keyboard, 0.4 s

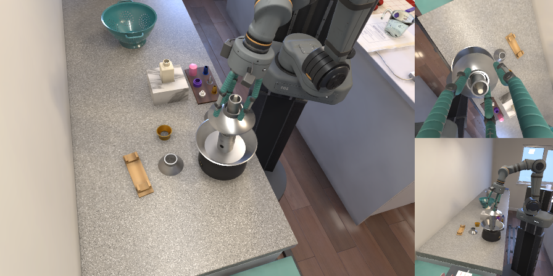R 107 631 573, -20 97 -14, -81 -24 -54, 65. Base. Camera 912, 6 80 60, 100 -8 0

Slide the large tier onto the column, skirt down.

> f19 x3
